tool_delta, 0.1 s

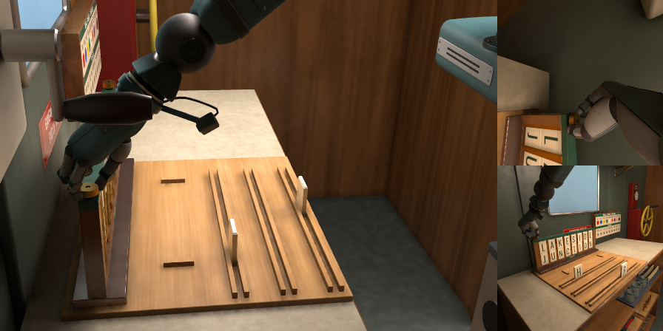R -207 390 729, -33 90 29, -66 0 -75, 12, tips 15 26 125, 16 62 126, 6 44 74. Base. Camera 597, 1 43 90, 100 -3 0

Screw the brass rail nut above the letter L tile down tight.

R499499501507519521488t503526492i504479491m500500497 B500500500
